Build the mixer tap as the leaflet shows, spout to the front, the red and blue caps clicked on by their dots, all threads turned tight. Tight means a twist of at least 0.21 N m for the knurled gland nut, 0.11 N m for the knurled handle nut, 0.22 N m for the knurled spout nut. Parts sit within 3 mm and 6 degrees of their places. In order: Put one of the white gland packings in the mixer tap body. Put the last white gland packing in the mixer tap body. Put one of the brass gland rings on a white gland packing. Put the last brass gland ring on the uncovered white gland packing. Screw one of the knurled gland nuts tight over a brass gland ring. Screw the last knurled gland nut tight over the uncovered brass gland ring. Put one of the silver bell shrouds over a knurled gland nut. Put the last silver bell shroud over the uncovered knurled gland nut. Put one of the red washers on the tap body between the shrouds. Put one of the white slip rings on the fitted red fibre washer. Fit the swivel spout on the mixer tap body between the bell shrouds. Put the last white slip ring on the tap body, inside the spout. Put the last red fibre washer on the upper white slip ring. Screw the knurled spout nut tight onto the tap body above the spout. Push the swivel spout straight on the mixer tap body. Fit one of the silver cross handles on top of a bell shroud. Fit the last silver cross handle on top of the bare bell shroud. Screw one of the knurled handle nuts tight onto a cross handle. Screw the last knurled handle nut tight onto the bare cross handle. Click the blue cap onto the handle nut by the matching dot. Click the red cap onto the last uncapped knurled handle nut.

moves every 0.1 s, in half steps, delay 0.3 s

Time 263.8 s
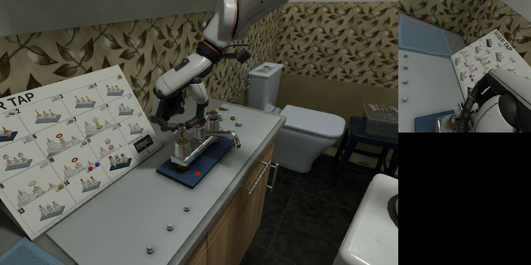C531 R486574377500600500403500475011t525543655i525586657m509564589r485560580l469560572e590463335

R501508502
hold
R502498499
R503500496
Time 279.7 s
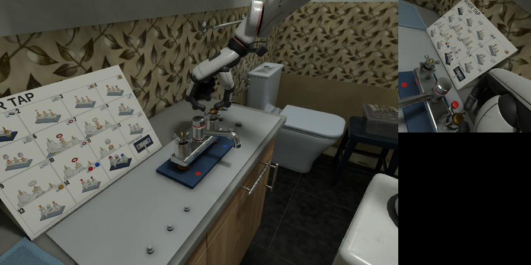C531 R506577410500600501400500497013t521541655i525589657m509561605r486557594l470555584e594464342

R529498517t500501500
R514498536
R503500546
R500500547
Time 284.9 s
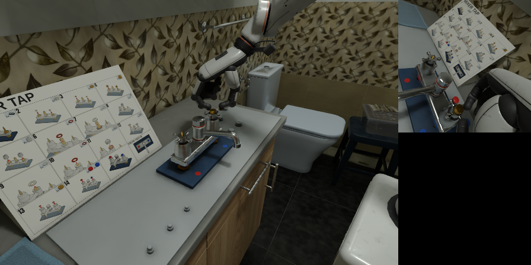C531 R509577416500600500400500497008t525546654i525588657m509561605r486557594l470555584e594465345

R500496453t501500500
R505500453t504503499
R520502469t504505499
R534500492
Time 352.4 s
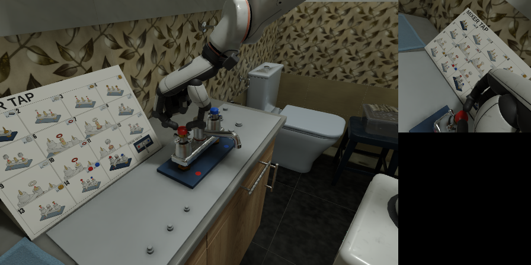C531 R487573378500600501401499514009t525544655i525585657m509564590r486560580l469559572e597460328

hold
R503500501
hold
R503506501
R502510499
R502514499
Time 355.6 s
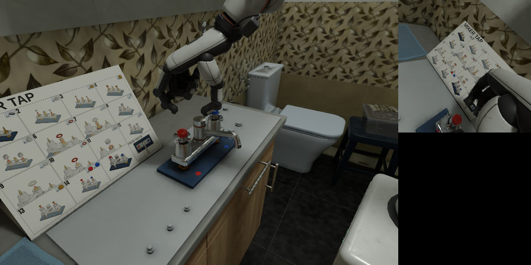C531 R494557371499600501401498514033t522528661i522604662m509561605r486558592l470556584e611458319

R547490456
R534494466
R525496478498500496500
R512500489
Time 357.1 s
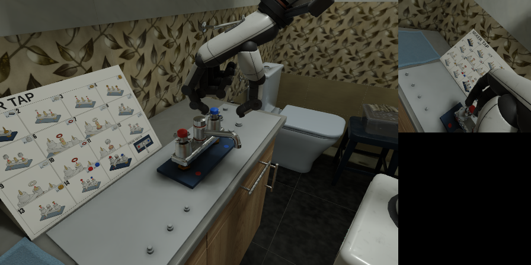C531 R510550355500600501401500515033t522528661i522604662m509562606r486557594l470556584e632461306

R505520522500468500500
R504532534500462500500
R505538540500464500500
R507542544500464500500
R508542546500464500500
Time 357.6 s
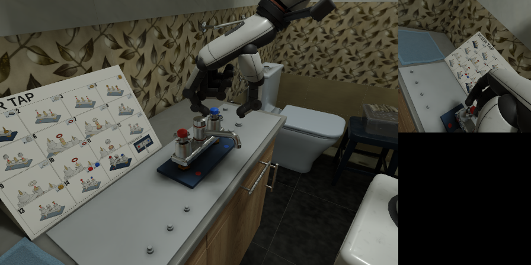C531 R511553358500600501400500499033t522528661i522604663m509562606r486557594l470556584e625460308

R508542546500464500500
R507542544500462500500
R509544543500462500500
R509542540500464500500
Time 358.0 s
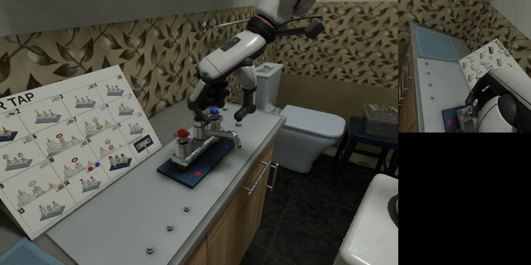C531 R512562368500600501404500471033t522528661i522604663m509562606r486557594l470556584e611458318

R510538537502464499500
R508532532501466497500
R506522524501472497500
R503514514500480500500
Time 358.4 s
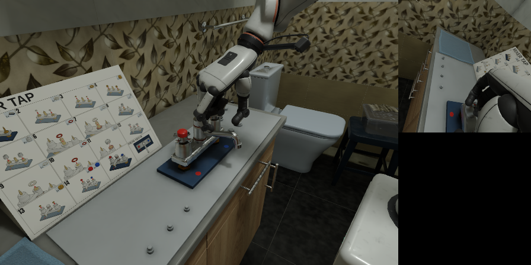C531 R513571376499600500415499448033t522528661i522604663m509562606r486557594l470556584e602460329

R502518504500490500500
R501528497
R500526496
R499518494
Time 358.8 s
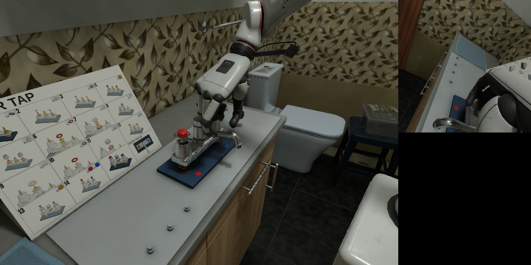C531 R514577381499600500429499430033t522528661i522604663m509562606r486557594l470556584e594463339

R497510490
R495504487
R495498487
R497496486
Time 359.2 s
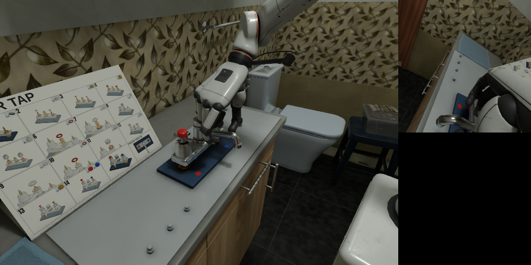C531 R514582380500600500429500430033t522528661i522604663m509562606r486557594l470556584e592464340

R499498489
Rt500502499
hold
Rt501503499
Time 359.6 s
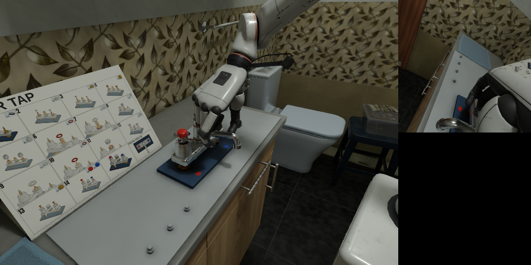C531 R513582378500600501429500430035t521527662i522604663m509562606r486557594l470556584e592463339

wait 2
R500498491t501504498
R501498488
R501498488
hold
Rt502504498
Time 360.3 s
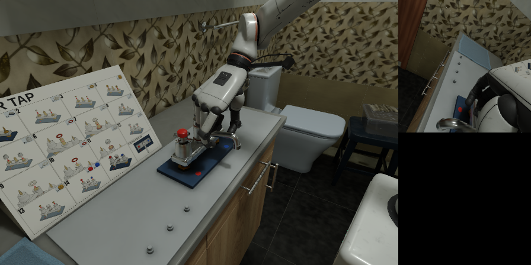C531 R513582378499600501429500430035t521527662i522604663m509562606r486557594l470556584e593463339

R501498493
Rt503504498
hold
R502496495
R505494502
R509490509t504504498
R507482505
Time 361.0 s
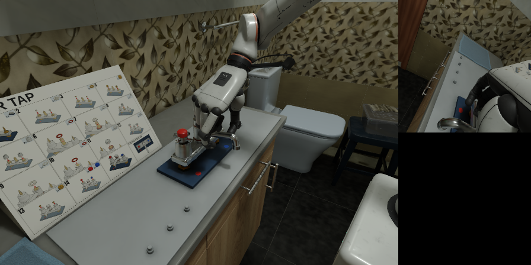C531 R513582377499600501429500430034t521528661i522604663m509562606r486557594l470556584e593463339

R504470500
R505456497t500502500
R506444495t499499501
R510434493t498497501
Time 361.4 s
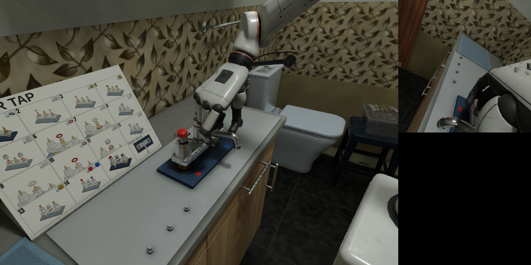C531 R514580379499600500429500430031t524530660i522604663m509562606r486557594l470556584e594463338

R514430488t498497501
R519432484
R523434479
R527438475
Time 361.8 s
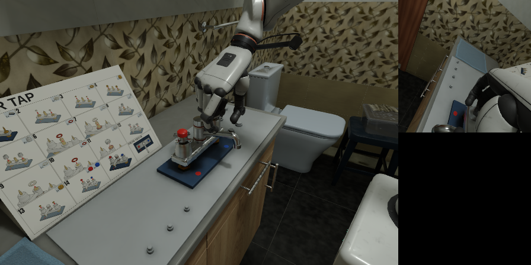C531 R515567377499600501429500430032t523530660i522604663m509562606r486557594l470556584e600461332

R531442473
R532448470
R532456470
R527468475
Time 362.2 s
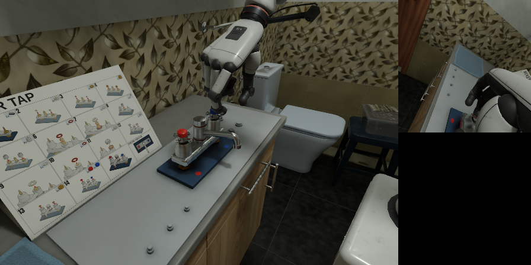C531 R520553373499600501429500430033t522529661i522604663m509562606r486557594l470556584e607459323

R520480483
R512492492
R504498498
hold
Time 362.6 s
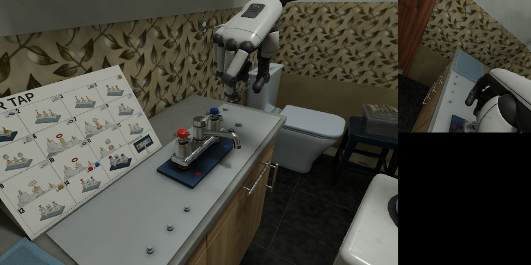C531 R526544367499600501429500430033t522529661i522604663m509562606r486557594l470556584e613458316

hold
R495514507
R489532514
R481550521
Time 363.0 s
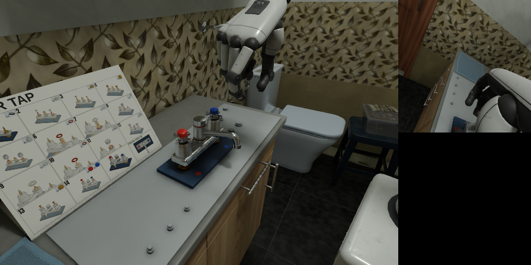C531 R527544366499600501429500430033t522529661i522604663m509562606r486557594l470556584e613458316

R478560527
R475566531
R476568532
R478566532
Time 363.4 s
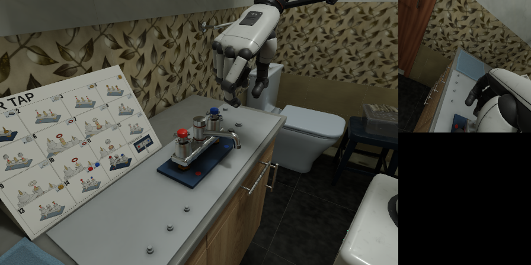C531 R524552370500600500429500430033t522529661i522604663m509562606r486557594l470556584e608459323

R480562531
R482554525
R486542521
R490528512
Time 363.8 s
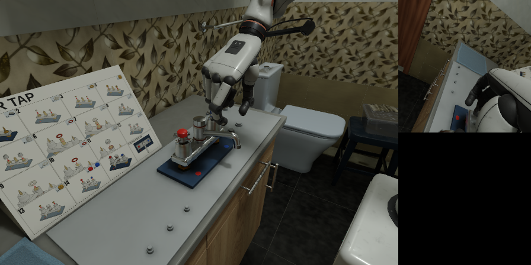C531 R519565376501600499429500430033t522529661i522604663m509562606r486557594l470556584e601460331

R497516506
R498518501
R498526496
R498526492
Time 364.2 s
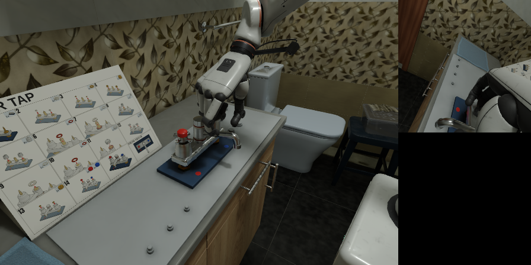C531 R515576380500600500429500430033t522529661i522604663m509562606r486557594l470556584e594463338

R498518492
R496510488
R495504487
R495498487
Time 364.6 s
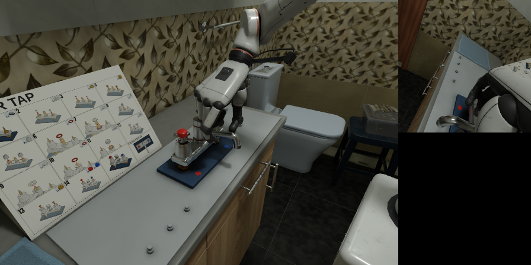C531 R514581380500600500429500430033t522529661i522604663m509562606r486557594l470556584e593463340

R497498486
R497498486
R495498487t501503500
Rt502504500
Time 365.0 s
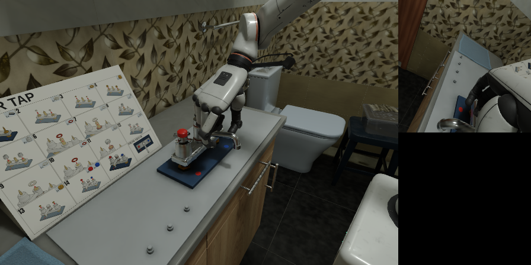C531 R513582377500600501429500430036t521526661i522604663m509562606r486557594l470556584e593463339

R499500494t502505499
R504502503t502506498
R510500511
R508498512
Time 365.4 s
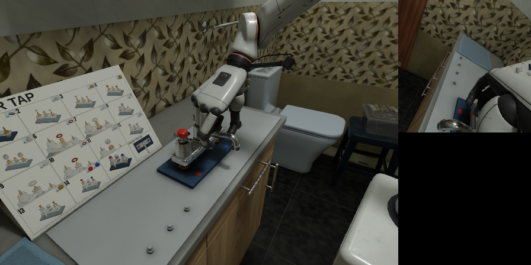C531 R512582376500600501429500430036t521526662i522604663m509562606r486557594l470556584e593463338

R506496508
hold
hold
hold
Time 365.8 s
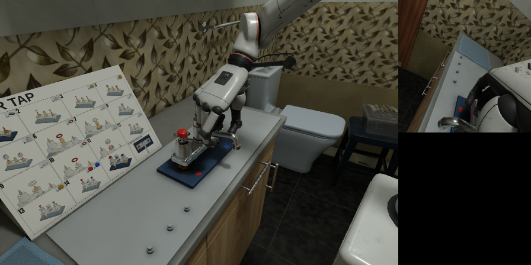C531 R514582378499600500429500430032t522530661i522604663m509562606r486557594l470556584e593463339

R503486501t501500500
R504472500
R507456501t500499500
R513442503t499498500
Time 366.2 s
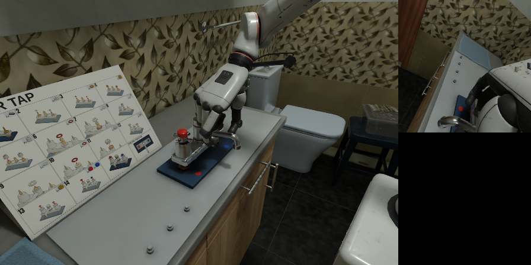C531 R514581379500600500429500430031t523531661i522604663m509562606r486557594l470556584e593463339

R525430510
R540420516t499499501
R558420524
R572422530
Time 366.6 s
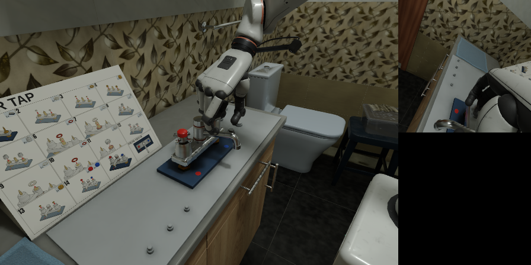C531 R517569380499600501429500430033t522529661i522604663m509562606r486557594l470556584e598461334

R585436537
R590450539
R590462539
R585470537
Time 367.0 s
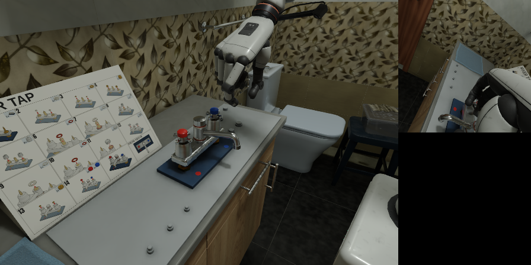C531 R531552386498600501429499430033t522529661i522604663m509562606r486557594l470556584e606459328

R573480532
R560486525
R543492518
R529496512
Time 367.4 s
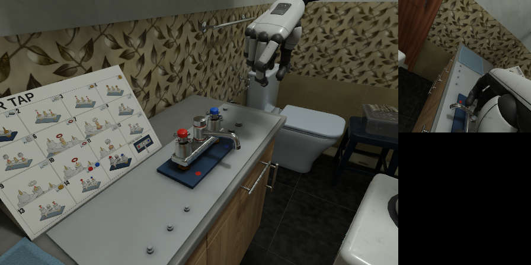C531 R549545394497600501429499430033t522529661i522604663m509562606r486557594l470556584e608459327

R514498506
R505500502
hold
hold
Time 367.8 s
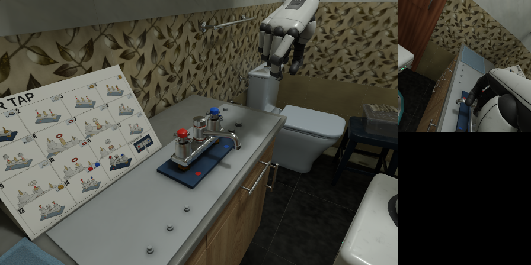C531 R556544397498600500429499430033t522529661i522604663m509562606r486557594l470556584e609459328

hold
hold
hold
hold
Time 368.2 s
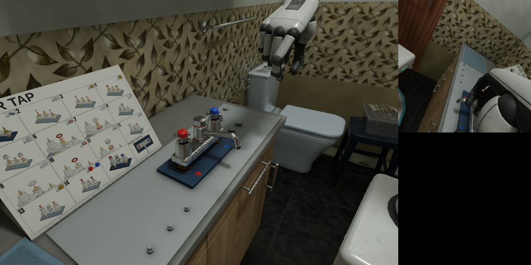C531 R556544397499600500429500430033t522529661i522604663m509562606r486557594l470556584e609459328

hold
hold
hold
hold
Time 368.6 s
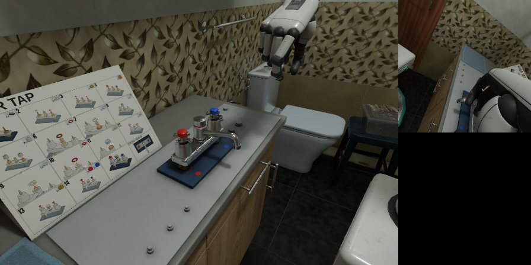C531 R556544397499600500429500430033t522529661i522604663m509562606r486557594l470556584e609459328

hold
hold
hold
hold
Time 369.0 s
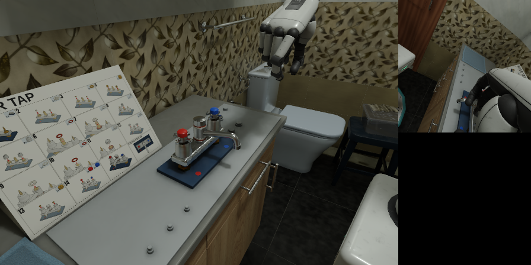C531 R556544397499600500429500430033t522529661i522604663m509562606r486557594l470556584e609459328

done
